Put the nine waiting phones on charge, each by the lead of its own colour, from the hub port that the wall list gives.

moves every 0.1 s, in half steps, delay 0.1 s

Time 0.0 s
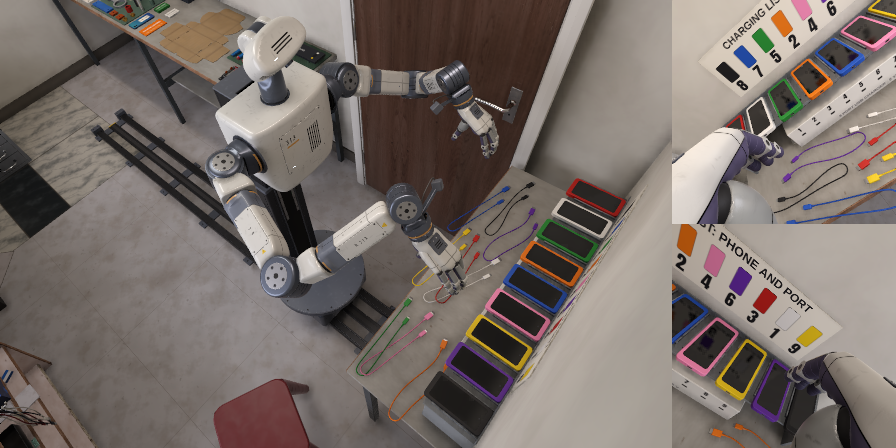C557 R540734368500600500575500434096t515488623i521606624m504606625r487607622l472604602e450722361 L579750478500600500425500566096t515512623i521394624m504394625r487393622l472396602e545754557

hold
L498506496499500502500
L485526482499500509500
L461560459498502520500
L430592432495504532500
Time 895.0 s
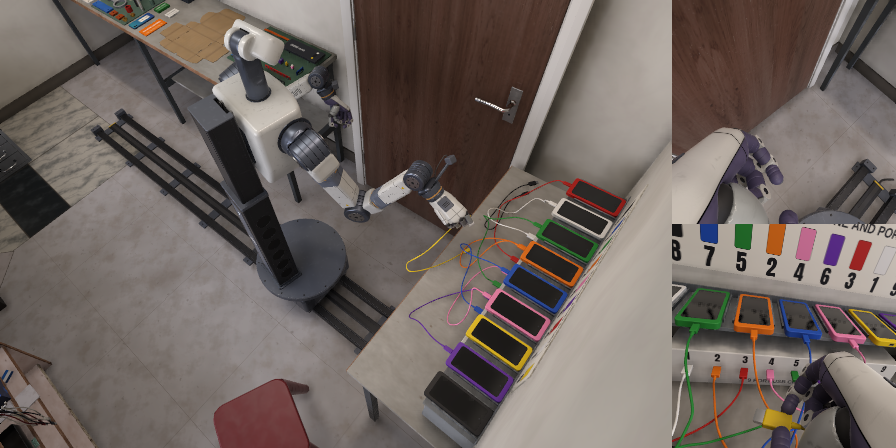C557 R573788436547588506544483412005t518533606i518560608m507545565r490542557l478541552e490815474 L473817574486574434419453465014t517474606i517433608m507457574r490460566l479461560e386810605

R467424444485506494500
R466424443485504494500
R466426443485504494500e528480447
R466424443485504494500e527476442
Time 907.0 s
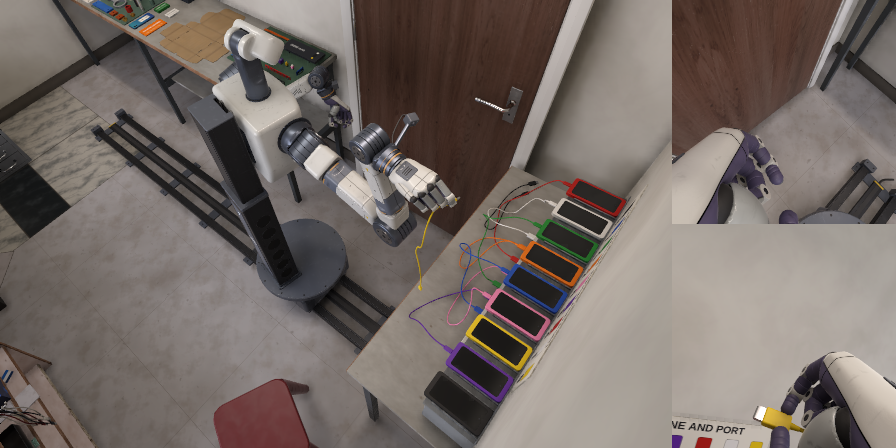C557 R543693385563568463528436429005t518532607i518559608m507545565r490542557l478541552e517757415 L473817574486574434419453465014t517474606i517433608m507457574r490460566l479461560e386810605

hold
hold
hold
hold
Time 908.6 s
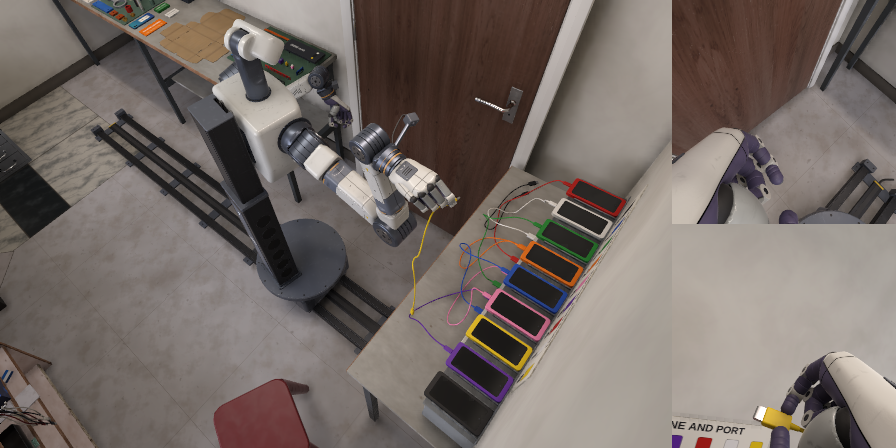C557 R543693385563568463528436429005t518532607i518559608m507545565r490542557l478541552e517757415 L473817574486574434419453465014t517474606i517433608m507457574r490460566l479461560e386810605

hold
hold
hold
hold
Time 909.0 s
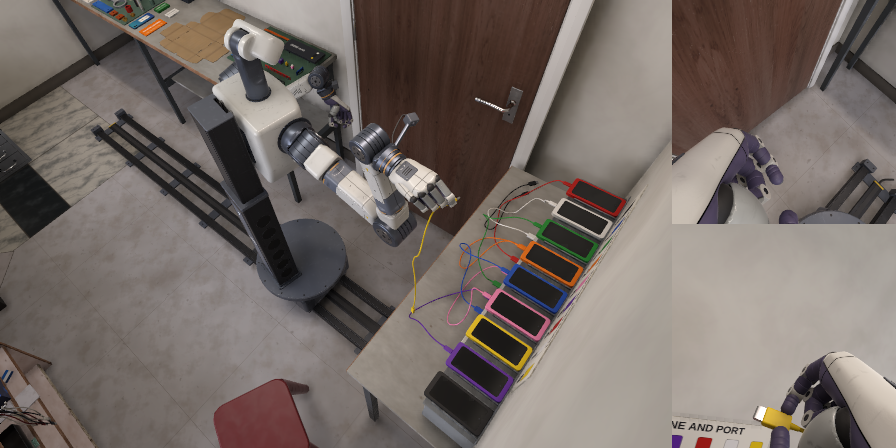C557 R543693385563568463528436429005t518532607i518559608m507545565r490542557l478541552e517757415 L473817574486574434419453465014t517474606i517433608m507457574r490460566l479461560e386810605

hold
hold
hold
hold
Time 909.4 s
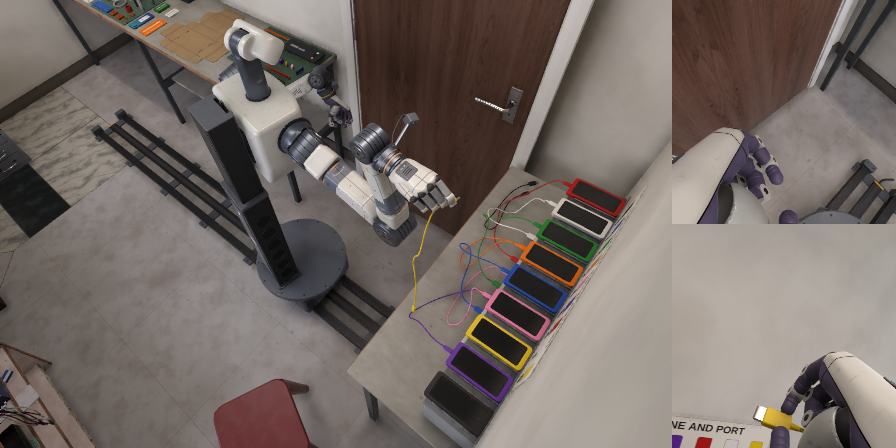C557 R543693385563568463528436429005t518532607i518559608m507545565r490542557l478541552e517757415 L473817574486574434419453465014t517474606i517433608m507457574r490460566l479461560e386810605

hold
hold
hold
hold
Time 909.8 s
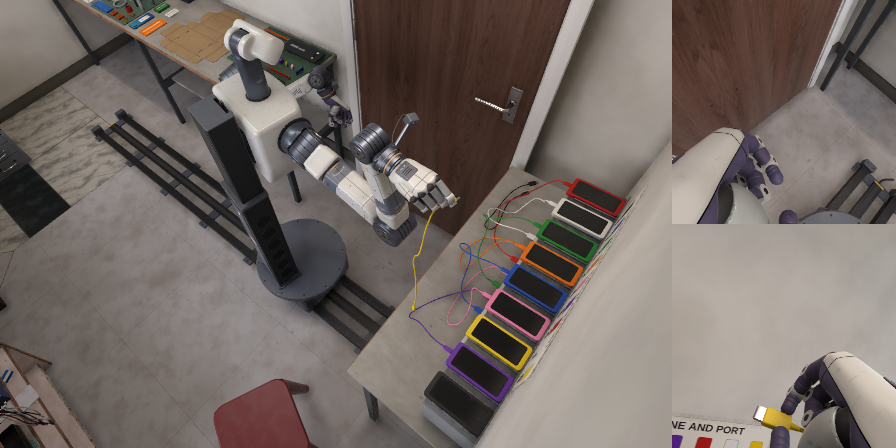C557 R543693385563568463528436429005t518532607i518559608m507545565r490542557l478541552e517757415 L473817574486574434419453465014t517474606i517433608m507457574r490460566l479461560e386810605

hold
hold
hold
hold
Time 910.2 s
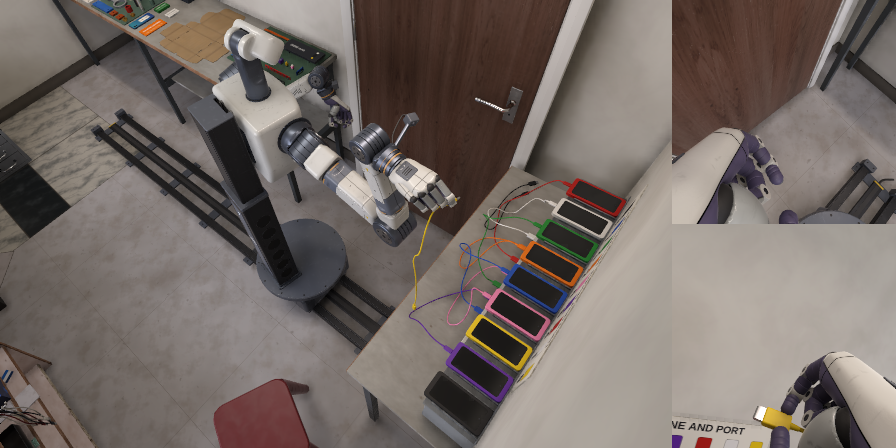C557 R543693385563568463528436429005t518532607i518559608m507545565r490542557l478541552e517757415 L473817574486574434419453465014t517474606i517433608m507457574r490460566l479461560e386810605

hold
hold
hold
hold
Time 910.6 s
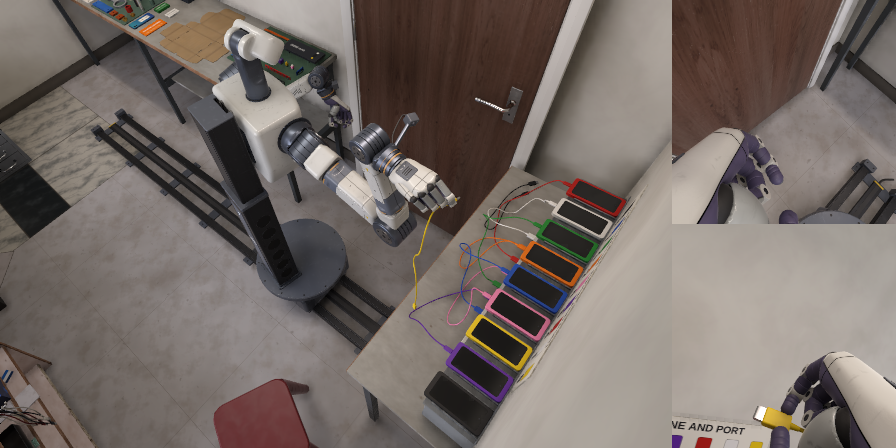C557 R543693385563568463528436429005t518532607i518559608m507545565r490542557l478541552e517757415 L473817574486574434419453465014t517474606i517433608m507457574r490460566l479461560e386810605

hold
hold
hold
hold
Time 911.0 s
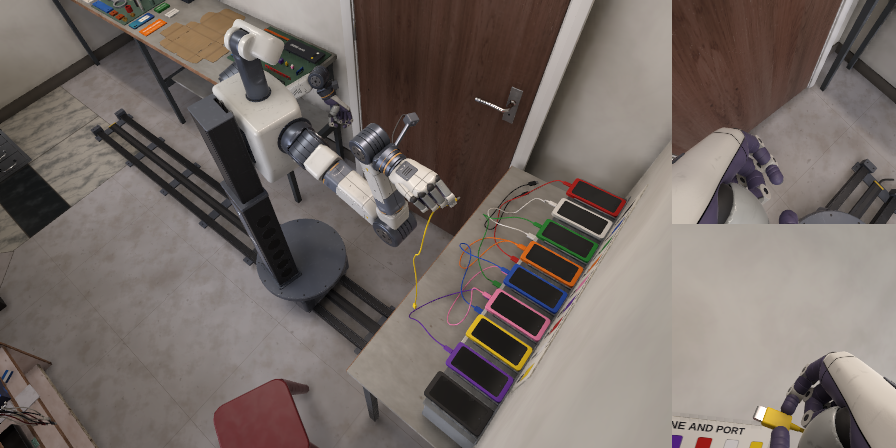C557 R543693385563568463528436429005t518532607i518559608m507545565r490542557l478541552e517757415 L473817574486574434419453465014t517474606i517433608m507457574r490460566l479461560e386810605

hold
R491500488
R483500474502498501500
R469500457503496502500
R462498446503496502500
